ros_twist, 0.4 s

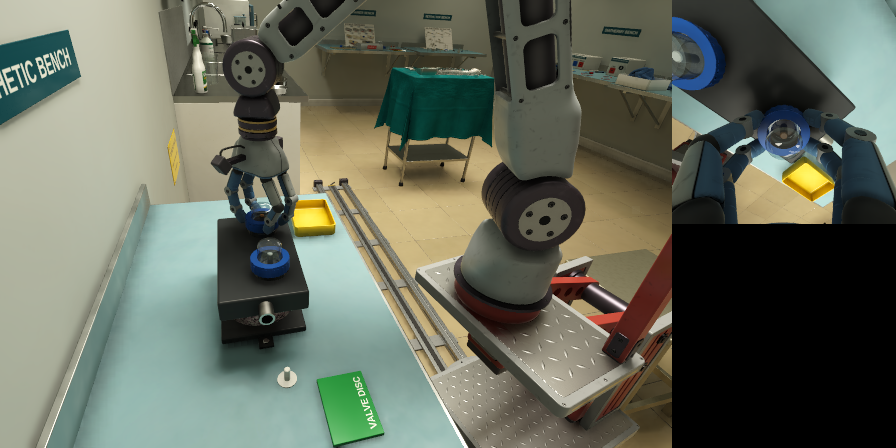R 693 -223 154, 0 -1 -100, 51 -86 1, 42, tips 19 -29 146, 18 29 146, -18 29 146, -18 -29 146. Base. Camera 851 347 490, -41 -76 -51, -89 45 6

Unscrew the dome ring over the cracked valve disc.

twist: {linear: {x: 0.001, y: -0.002, z: 0.000}, angular: {x: 0.00, y: 0.01, z: 2.07}}
gripper: {position: 0.027}
thumb: {thumb_x: 0.000, thumb_y: 0.000, thumb_z: 0.000}
index: {index_x: 0.000, index_y: 0.000, index_z: 0.000}
middle: {middle_x: 0.000, middle_y: 0.000, middle_z: 0.000}
ring: {ring_x: 0.000, ring_y: 0.000, ring_z: 0.000}
cmd_vel: {linear: {x: 0.000, y: 0.000}, angular: {z: 0.000}}
